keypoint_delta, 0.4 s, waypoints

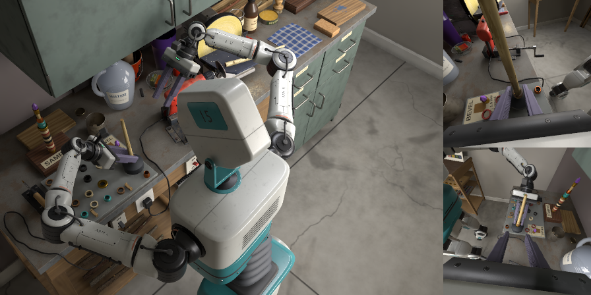R -178 1179 1160, -46 74 -48, -73 0 69, 44. L -295 1357 1051, 54 71 46, 65 0 -76, 31. Base. Camera 1436, 2 78 63, 100 -2 0

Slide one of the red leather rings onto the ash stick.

R500500500 L496500496507501492493501509 B500500500
